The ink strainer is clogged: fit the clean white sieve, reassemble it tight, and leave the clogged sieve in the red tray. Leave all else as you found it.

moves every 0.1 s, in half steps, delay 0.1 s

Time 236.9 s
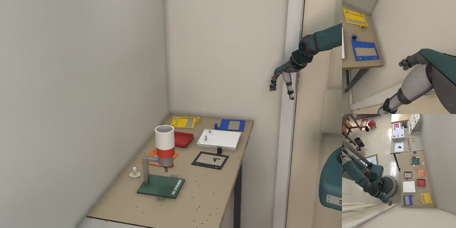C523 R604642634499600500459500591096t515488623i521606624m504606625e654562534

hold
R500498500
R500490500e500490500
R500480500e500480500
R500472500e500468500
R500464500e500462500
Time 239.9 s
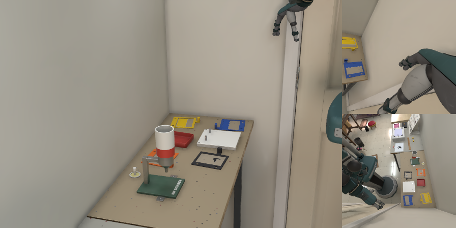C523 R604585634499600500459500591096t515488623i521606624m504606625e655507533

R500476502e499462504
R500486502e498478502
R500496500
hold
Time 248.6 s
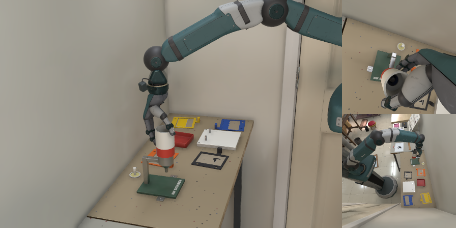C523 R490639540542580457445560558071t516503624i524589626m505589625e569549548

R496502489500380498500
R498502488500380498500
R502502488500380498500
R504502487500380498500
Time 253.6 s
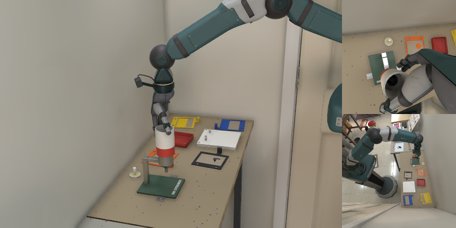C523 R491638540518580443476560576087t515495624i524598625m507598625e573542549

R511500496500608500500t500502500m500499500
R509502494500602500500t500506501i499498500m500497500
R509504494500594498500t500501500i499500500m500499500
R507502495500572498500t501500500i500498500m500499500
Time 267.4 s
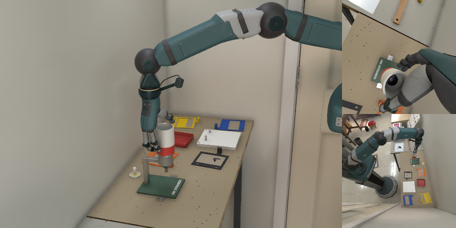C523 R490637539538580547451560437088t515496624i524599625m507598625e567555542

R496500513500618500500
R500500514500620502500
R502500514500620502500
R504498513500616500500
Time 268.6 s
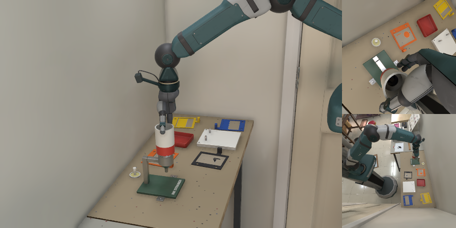C523 R491637540488580441516560578088t515496624i524599625m507598625e575538548

R509502494500594500500t500501500i500499500m500499500
R505502495500570500500t500504500i500498500m500497500
R503502495500544498500t500507501i500497500m500497500
R502500500500522498500t500510501i500495501m500495501
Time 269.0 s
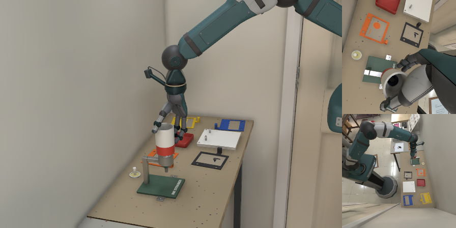C523 R491638540454580461560561552082t515499625i524596626m507596625e578535546

Rt501509501m500495501
Rt501509500i500496500m500496500
hold
Rt501509501
R500502502500498500500t501509501
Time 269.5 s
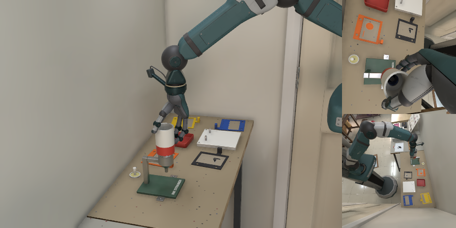C523 R491637540451580466566560546074t514502625i524591626m507591626e578535545

R501502504500486500500
R499502504500470500500
R497502507500442500500
R493502509500418500500t500509500
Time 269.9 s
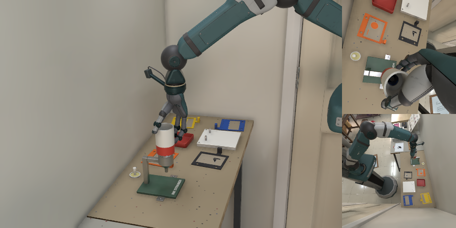C523 R491637540457580459558560555074t515502625i524591626m506591625e577535546

R491502508500402500500
R489502508500394500500
R487502506500392500500t499509500
R486502502500390500500
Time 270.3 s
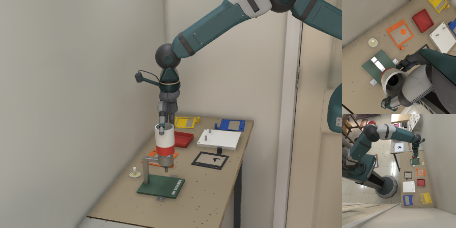C523 R491637540489580441516560578073t515503625i524591626m506591625e575538548

R488502500498388502500
R488500498498386502500
R489500496500384500500
R491502493500384500500t499509501
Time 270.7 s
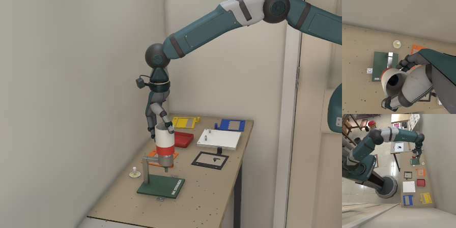C523 R490637540540580455448560560073t515503624i524591626m506591625e571546549

R492502491500384500500
R494502489500382500500t498509501
R498502488500380500500
R500502488500380500500
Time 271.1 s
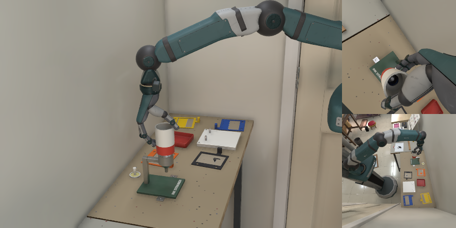C523 R490637539560580499420560501074t515502625i524591626m506591625e567554546

R502502489500380500500
R505502491500380500500
R509502490500380500500
R511502494500380498500t498510500i500498500m500497500
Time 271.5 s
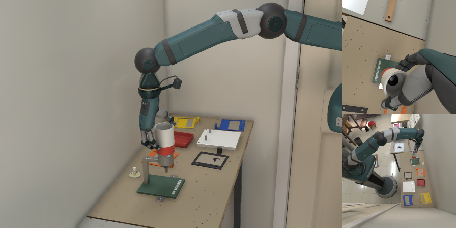C523 R490637539539580545447560440073t514502625i524591626m506591625e567555542

R511502496500386498500t499510500
R510502498500396500500
R508502501500422500500i499497500m501496500
R504502501500450498500
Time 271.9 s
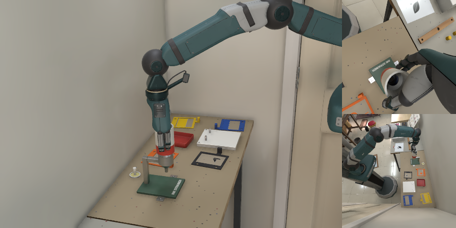C523 R491637538496580560505560420072t513504625i524591626m506591625e570548540

R502504500500474498500t500510500i499496500m500494499
hold
Rm500495500
hold
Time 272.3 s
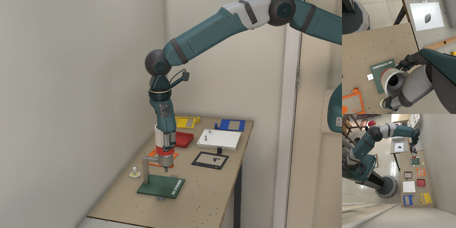C523 R491637538487580559518560422071t514504624i524590626m506590625e571546539

Rt500508500i500498500m500497500
Rt500502500i500499500m500499500
Rt500499500i500501500m500501500
Rt500497500i500504500m500503500
Rt500496500i500506500m500505500
Rt501494500i500506500m500507500
Rt501495500m500505500
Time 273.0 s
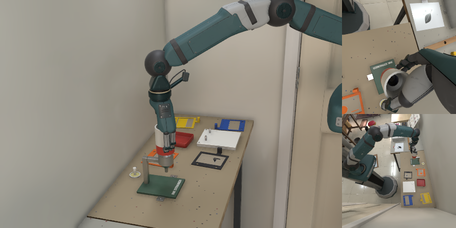C523 R491637538487580559518560422078t514500624i524593626m506593625e571546539

Rt501498500m500502500
R500498502500502500500t501495500i500505500m500506500
R498498502500510500500m500506500
R496496501500524500500i500504500
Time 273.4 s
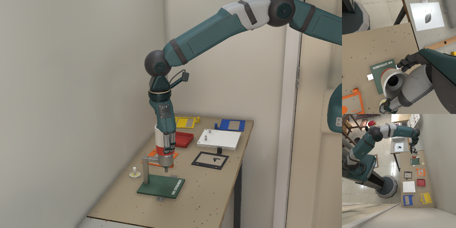C523 R491637538487580559518560422090t515494624i524599626m506599625e571546539

R494494499500548502500
R492490499499570506500
R488488502496590513500
R487486504491602522500
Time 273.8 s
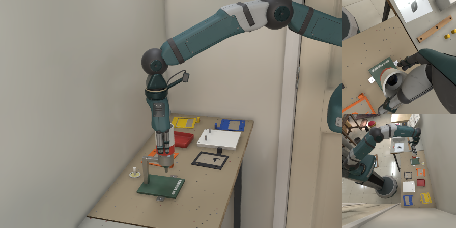C523 R491636538502580560497560420096t515491624i524602626m506603625e570548540

R489486506487606529500
R491488508479604534500t500507501i500497500m500494500
R497492509476592537500t500513501i500491500m500488500
R506494509472578541500t500512500m500488500
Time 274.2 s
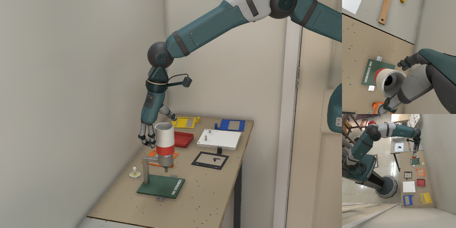C523 R489634539528589537427545448093t515493624i524600626m506602625e574540543

R513498506473564543500t500502499i500495498m500495500
R517500505473552543500t500502499i500500499m500497500
R513500506477536534500i500497500
R509500505486522523500t500505500i500499500m500497500
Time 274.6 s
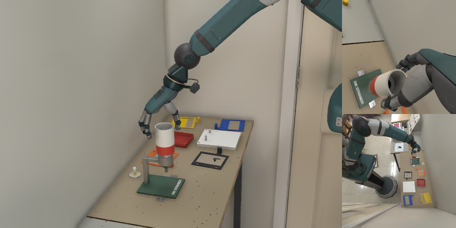C523 R490634539510599508402511486074t515502624i524592625m506591625e584526546

R502502502492510512500t500505500i500496500m500496500
Rt500513500i500489500m500488500
R500500500500500500500t500512500i500489500m500488500
Rt500510500i500489500m500490500
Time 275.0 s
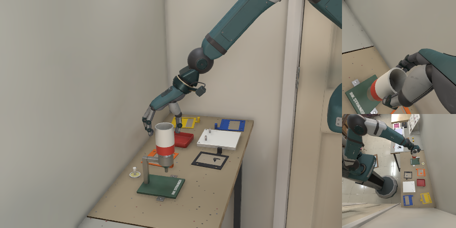C523 R491634539500600500400500497061t515510624i524586626m506585625e586524546

Rt500501500i500501500m500499500
Rt500508500i499499500m500497499
Rt500515498i499496499m500494498
Rt501516498i499494499m500493498
Rt501517497i500492499m500490498
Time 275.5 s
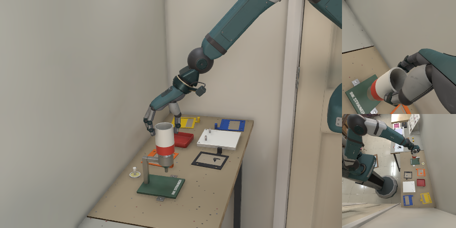C523 R491634539500600500400500496052t515514625i524581626m506581626e586524546

Ri500491499
hold
hold
R500486500
R500470500
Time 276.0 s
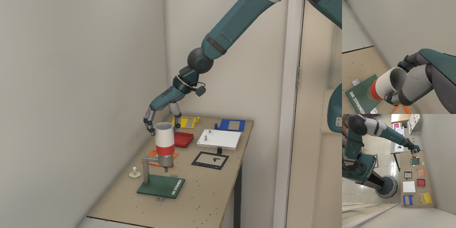C523 R491634539500600500400500496051t516514624i524580625m507580625e586524546

R504450499
R510440496
R520448486500498500500
R533470478500496500500
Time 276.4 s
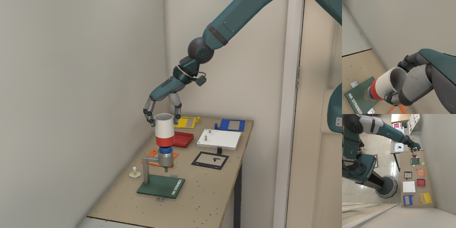C523 R492625539500600500400500496051t516514624i524580625m507580625e591519546

R550506469500494498500
R561540463500492498500
R562570461500490500500
R555588464500492500500
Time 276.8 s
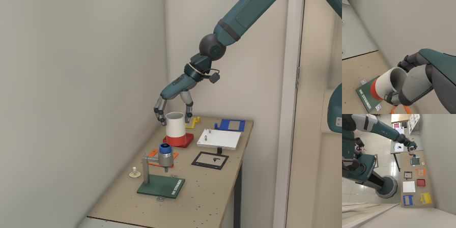C523 R501625533500600500400500492051t516514624i524580625m507580625e596515544

R546600470500494498500
R537604478500494498500
R528606483
R520602488
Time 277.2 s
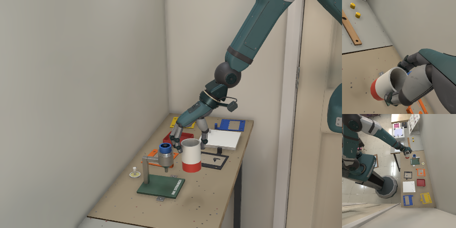C523 R510642527501600500401501487051t516514624i524580625m507580625e590521541

R511586494500498500500
R504564497
R502542498
R500526500
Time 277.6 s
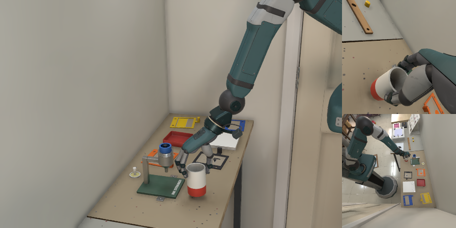C523 R514664525501600500401501485051t516514624i524580625m507580625e580532539

R500512500
Rt501513499i499494500m500493499
Rt500504500i500498500m500498500
Rt500499500i500501500m500501500
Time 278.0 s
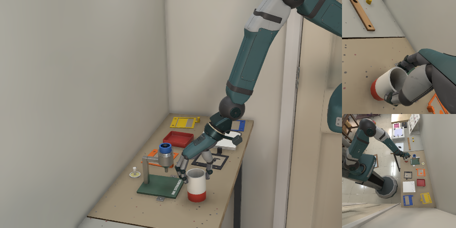C523 R514667525501600500401501485051t516514624i524580625m507580625e578535538

Rt500497500i500503500m500503500
Rt500496500i500505500m500505500
Rt500493500i500507500m500507500
Rt500495500i500505500m500505500
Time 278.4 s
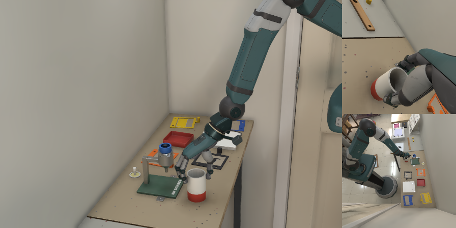C523 R514667525501600500401501485058t516510624i524583625m507583626e578535538

Ri500502500
hold
hold
R500488500
R500472502
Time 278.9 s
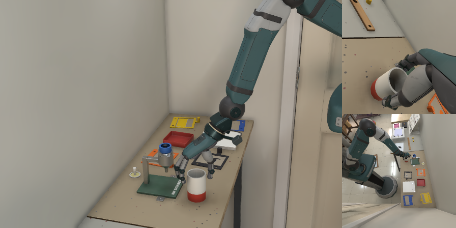C523 R514667525501600500401501485067t515506624i524588625m507588626e578535538

R500450502
R496432503t500505500i499495500m500495500
R482416511500504500500
R463412522500506500500t500505500i500495500m500495500
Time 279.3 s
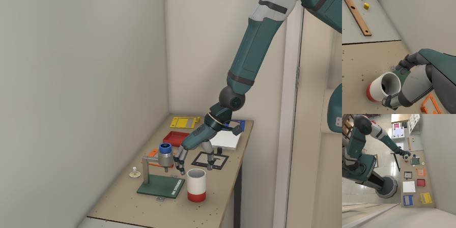C523 R513657525500600500401500485065t515506624i524587625m507587626e584528539

R443418536500508500500t500504500i500496500m500496500
R428432543500510500500t500504500i500498500
R425458547500510500500t499502500i500498500
R432486544500510500500t500503500i500498500m500498499
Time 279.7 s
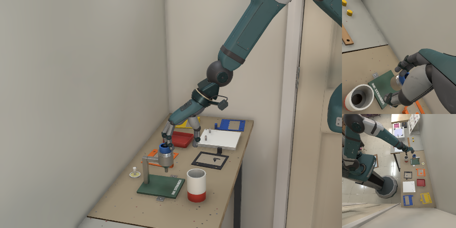C523 R502640532500600500400500491054t516512624i524581625m507581626e589522543

R449518533t499500500i500499500m500500499
R469538521500504502500t500503500i500497500m500497500
R488542512t500503500i500498500m500498500
R497534505t500502500i500498500
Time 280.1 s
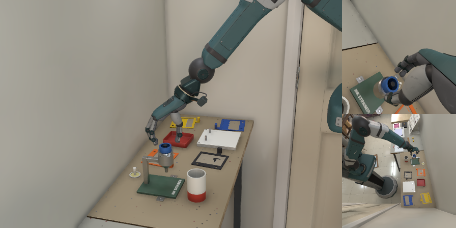C523 R491642539501600500400501496050t515514624i524579625m507579625e583528546

R500520502t500504500i500498500m500499500
Rt500501500i500499500
Rt500499500
Rt500504500i500495500m500495500
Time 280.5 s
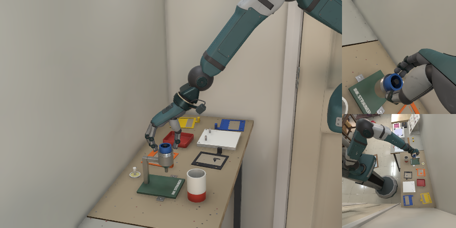C523 R491647539500600500400500497045t515517625i524577625m507577625e580531546

Rt500506500i500490500m500490500
Rt500505500i500495500m500495500
Rt500504500i500495500m500495500
Ri500499500m500500499
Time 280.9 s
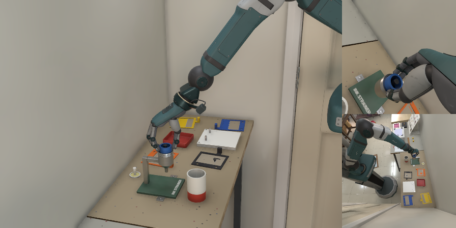C523 R491647539500600500400500496034t515521625i524570626m507570625e580531546

Rt500506499i500496499m500498499
Rt500509498i499495499m500497499
hold
Rt501510498i499494499m500495499
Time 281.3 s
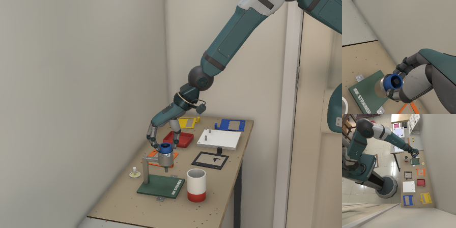C523 R491647539500600500400500496032t515522625i524569626m507570625e580531546

Rt501509498
hold
R500498500
R500486500
R500472500
R502452502
